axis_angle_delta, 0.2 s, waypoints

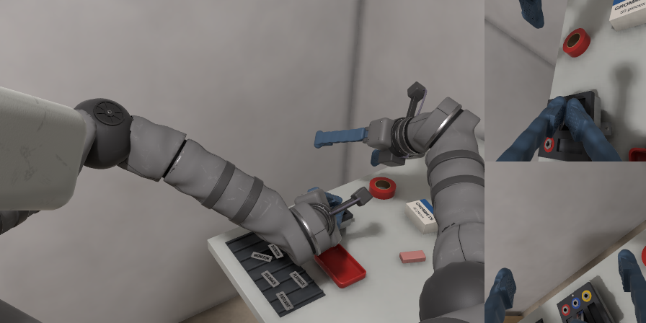R 811 0 154, 38 72 -58, 57 -68 -47, 124. L 740 -3 60, 88 8 -48, -35 -57 -75, 0. Camera -6 -247 718, 70 43 -58, 49 -87 -5

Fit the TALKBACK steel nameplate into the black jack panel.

right position: 0.0 0.0 0.0; rotation: -0.09 0.99 0.11 0.1
left position: 0.0 0.0 -0.3
